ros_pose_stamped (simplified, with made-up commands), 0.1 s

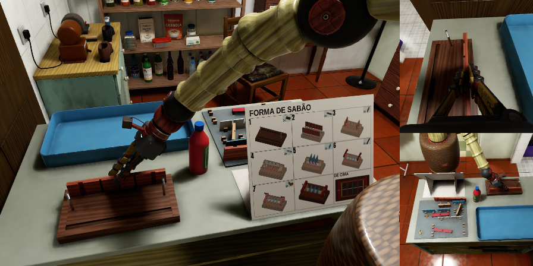R 600 450 80, 15 64 -76, 97 -23 0, 12. Base. Camera -14 502 678, 71 -35 -61, -44 -90 1
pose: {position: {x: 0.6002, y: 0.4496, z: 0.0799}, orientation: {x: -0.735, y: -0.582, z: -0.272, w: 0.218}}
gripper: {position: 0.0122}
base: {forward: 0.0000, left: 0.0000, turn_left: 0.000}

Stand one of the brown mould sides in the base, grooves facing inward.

pose: {position: {x: 0.5999, y: 0.4501, z: 0.0777}, orientation: {x: -0.735, y: -0.582, z: -0.272, w: 0.218}}
gripper: {position: 0.0233}
base: {forward: 0.0001, left: -0.0001, turn_left: 0.000}
